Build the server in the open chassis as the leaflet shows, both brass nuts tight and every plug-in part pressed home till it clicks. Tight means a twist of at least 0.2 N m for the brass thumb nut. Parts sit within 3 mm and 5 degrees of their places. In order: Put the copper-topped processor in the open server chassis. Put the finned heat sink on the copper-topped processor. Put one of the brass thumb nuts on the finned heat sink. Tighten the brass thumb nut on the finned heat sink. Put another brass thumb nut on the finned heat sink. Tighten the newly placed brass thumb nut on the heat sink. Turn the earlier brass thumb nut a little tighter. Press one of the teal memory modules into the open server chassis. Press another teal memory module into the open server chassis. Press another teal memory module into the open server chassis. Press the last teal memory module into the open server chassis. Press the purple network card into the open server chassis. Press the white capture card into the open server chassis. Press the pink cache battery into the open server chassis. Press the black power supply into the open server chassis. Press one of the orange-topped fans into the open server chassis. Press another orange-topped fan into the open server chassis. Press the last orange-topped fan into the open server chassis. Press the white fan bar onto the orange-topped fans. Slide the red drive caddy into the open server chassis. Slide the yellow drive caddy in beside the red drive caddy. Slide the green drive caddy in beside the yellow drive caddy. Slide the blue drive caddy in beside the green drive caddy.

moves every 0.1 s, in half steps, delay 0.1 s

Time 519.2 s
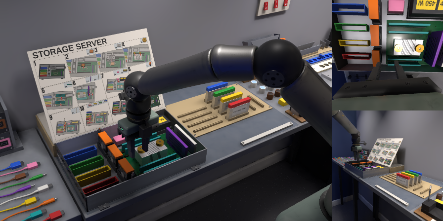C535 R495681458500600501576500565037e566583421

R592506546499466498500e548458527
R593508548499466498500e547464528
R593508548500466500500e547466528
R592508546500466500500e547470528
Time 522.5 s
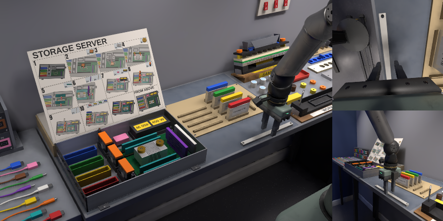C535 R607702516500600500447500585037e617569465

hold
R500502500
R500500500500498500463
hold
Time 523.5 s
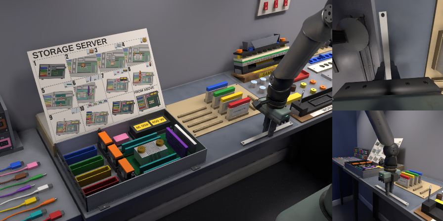C535 R607704516500600500446500584015e617570467

R489436497500504500500
R474426492500508500500
R452428481500516500500
R429440474500524500500
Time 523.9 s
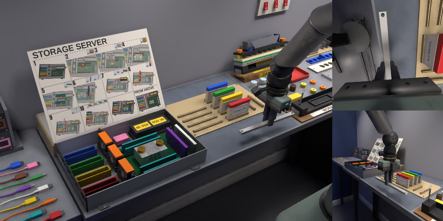C535 R603689514500600500450500587015e618564458

R413466470498530501500
R404486466498532501500
R401496465500534500500
R400498463500534500500
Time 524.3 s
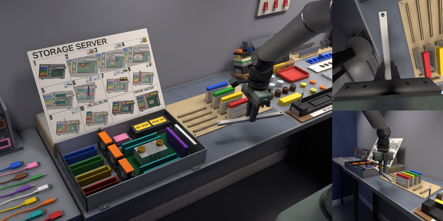C535 R583682507500600500472500596015e613561449

R401498465500534500500e451510482
R401498465500534500500e450514481
R401500465498532501500e451516482
R401498465498534501500e452516484
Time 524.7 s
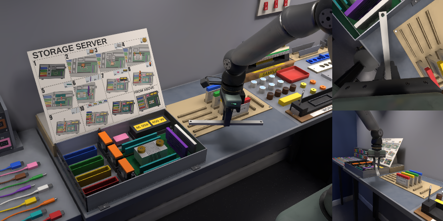C535 R561682499500600500498500600015e602563445

R403498464500534500500
R403498464500534500500
R401498465501534502500
R401500465501532502500
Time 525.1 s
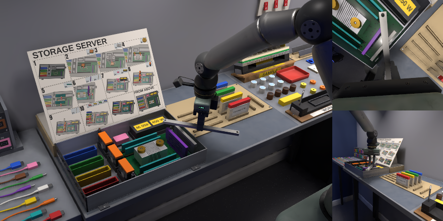C535 R539682491500600500524500597015e591568441

R401500465500532500500
R401498465500534500500
R401498465500534500500
R403498464500534500500
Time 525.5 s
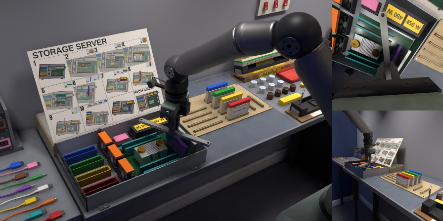C535 R516681483501600500548500588015e579575437

R404500466499534503500e445546477
R403498464499532503500
R401498465500532500500
R402500467500532500500
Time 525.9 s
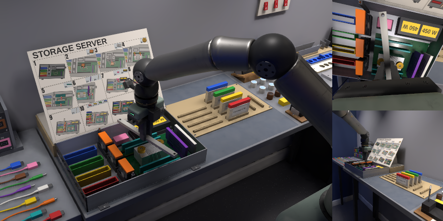C535 R494681475500600500569500572015e567585432

R412500468501530502500
R427500473501526502500
R451510482500516500500
R473522493500508500500
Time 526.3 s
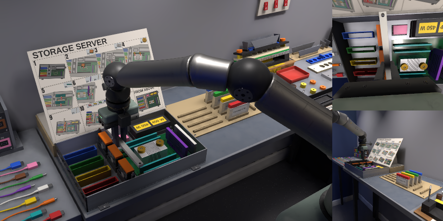C535 R476681468500600500583500556015e556599430

R489516497499504503500
hold
hold
hold
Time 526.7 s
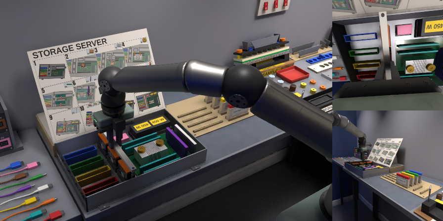C535 R474684468500600500584501554015e554604431

hold
R500502500
R498506501
R498510501
R500510500
R500510500
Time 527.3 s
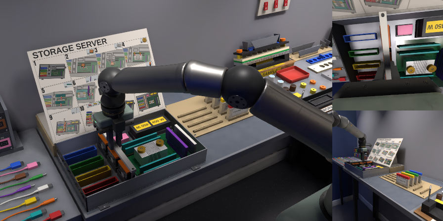C535 R474685468500600500584501554015e554604431

R500508500
R500506500
R500504500
R500510500
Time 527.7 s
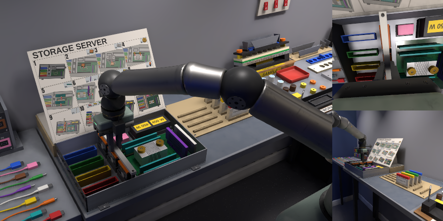C535 R474687468500600500584501554015e553605431

R502518499
R502526499
R503534498
R503542498
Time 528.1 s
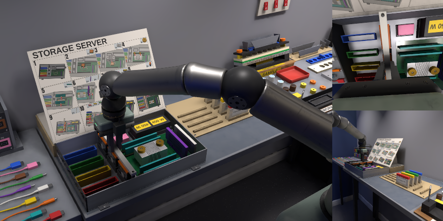C535 R474688468498600500584501554015e553605431

R503548498
hold
hold
R502530499
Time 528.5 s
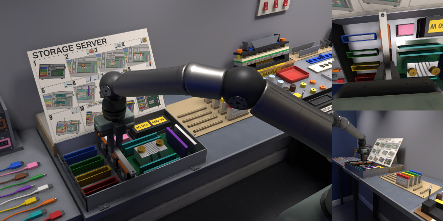C535 R474688468498600500584502554015e553605431

R502514499
R500504500
R500498500499500498513
hold
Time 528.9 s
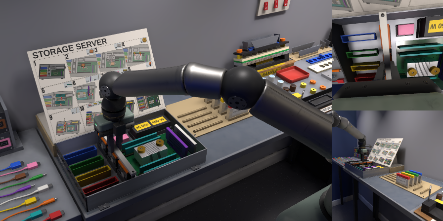C535 R474688468499600500584501554015e553605431

hold
hold
hold
hold
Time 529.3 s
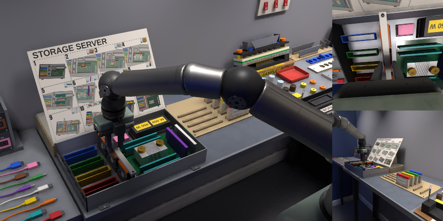C535 R474688468499600500584501554028e553605431

R504478502500498500500
R511462507500496500500
R536468523500486500500
R561484541500474500500
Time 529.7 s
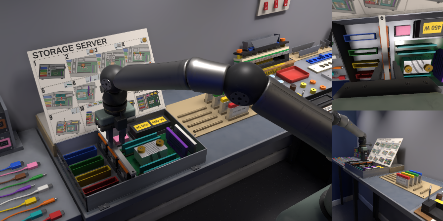C535 R476682469499600500583501556028e555602431

R578492554500468500500e539446515
R587498558502464499500
R590500559502462499500
R591498561499462498503
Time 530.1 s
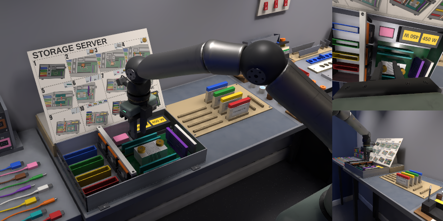C535 R494681481499600500565500576028e563590434

R588498560499464498500
R588498560500464500500
R589498557500464500500
R588498560500464500500
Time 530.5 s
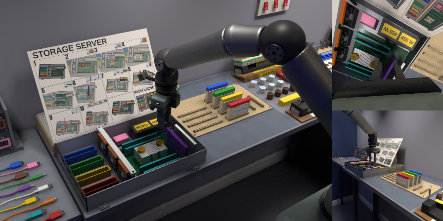C535 R514681495499600500541500591031e574581442

R587500558500462500500
R590500559502462499503
R587498558502464499500e539484528
R588498560499464498500e538488529
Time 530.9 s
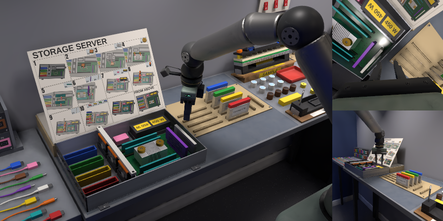C535 R534680508499600500514500599034e585575450

R588498560499464498500
R590500559500462500500
R590498559500462500500
R588498560500464500500
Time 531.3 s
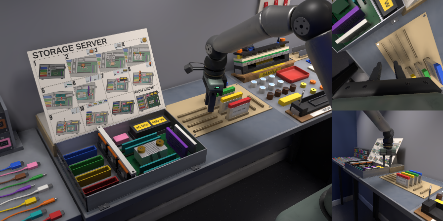C535 R554680521500600500485500599034e594573457

R587500558500464500500
R587500558502464499503
R580498553500466500500
R568500546500472500500
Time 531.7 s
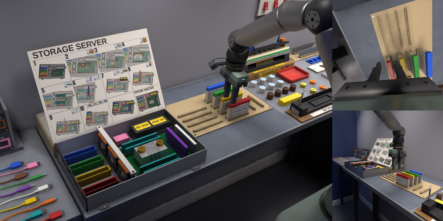C535 R573680534500600500458500591037e605572464

R547510533500480500500
R527516519500488500500
R511512507
hold
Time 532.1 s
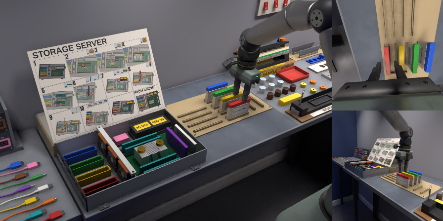C535 R583682541500600499446500584037e610574470

hold
R500500500
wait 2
R500520500
R500538500e485514511
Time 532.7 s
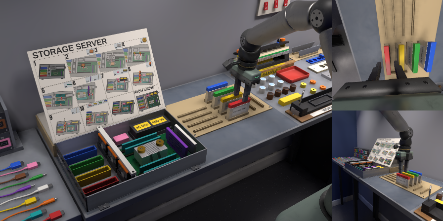C535 R583682541500600500446500584037e610574470

R500540500
R500530500502500499500
R501518502
hold
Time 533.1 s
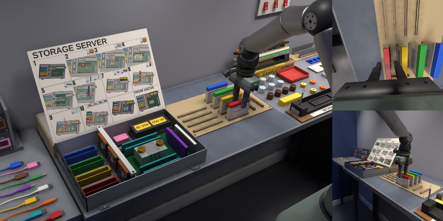C535 R583690541500600500446500584037e608577472

R500500500
R500500500500500500463
R500500500
hold
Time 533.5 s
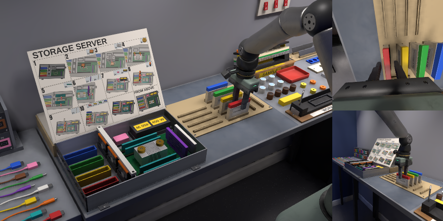C535 R583691541500600500447500585032e608578473

hold
hold
hold
R500478500
R499454498
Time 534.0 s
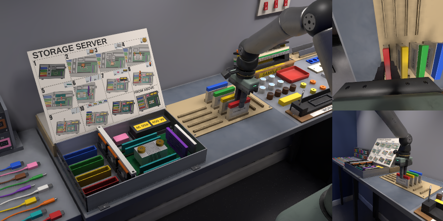C535 R583690541500600500447500585015e608578473

R487436489
R473430477
R449444456
R430466439
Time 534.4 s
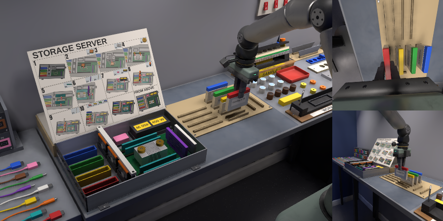C535 R578676537500600500447500585015e609572467

R421482432
R422488430
R419490429
R419490429
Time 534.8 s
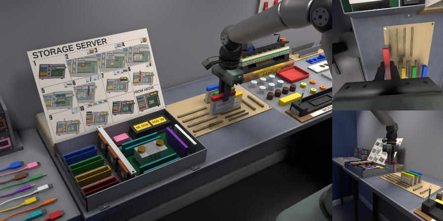C535 R561673522500600500447500585015e605568458

R420490431
R420490431
R420490431
R420488431e468504468
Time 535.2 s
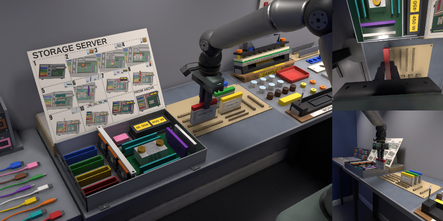C535 R543671506500600500447500585014e599567451

R420488431
R419490429
R420490431
R420490431
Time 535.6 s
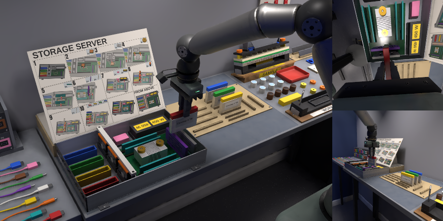C535 R525668490500600500447500585014e592569444

R420490431
R420488431
R420490431
R420490431
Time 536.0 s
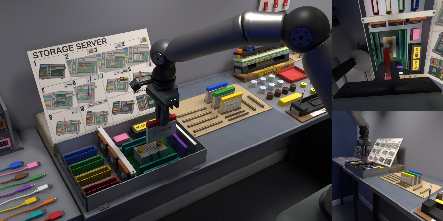C535 R507666474500600500447500585014e584572440

R420490431
R420490431
R420490431
R420490431
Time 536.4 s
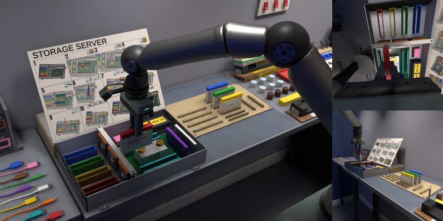C535 R489664459501600500447500585014e574579435

R421498432e445554469
R426510437e445560469
R439528447
R457544462
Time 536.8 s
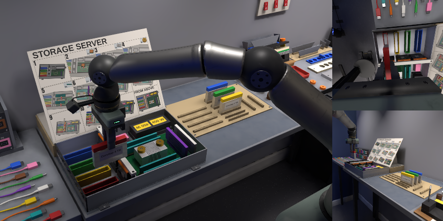C535 R472665444501600500447500585014e561591429

R473556477
R483560487
R494554494
R499542498
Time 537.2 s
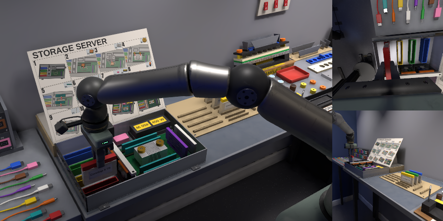C535 R467678439500600500447500585014e555601426

R500522500
hold
hold
hold
hold
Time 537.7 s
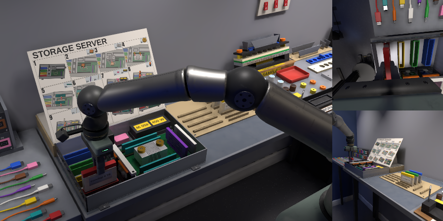C535 R466682439500600500447500585014e554603426

R500500500
R498502501
R498506501
R500506500
R500506500
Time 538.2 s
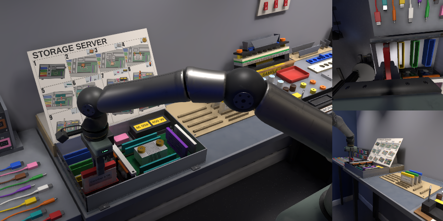C535 R466683439500600500447500585014e553604427

R500508500
R500510500
R500514500
R500516500
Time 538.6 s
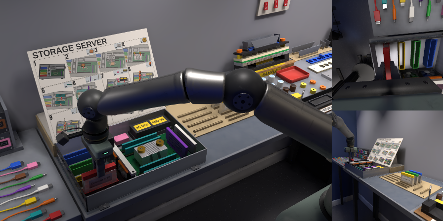C535 R466685439500600500447500585014e553604427

R500516500
R500514500
R500516500
R502518499
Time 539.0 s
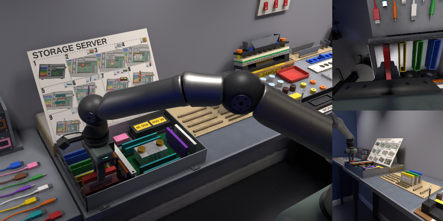C535 R466689439500600500447500585014e552606427

R502522499501500502500
R502532499
R502538499
R502546499
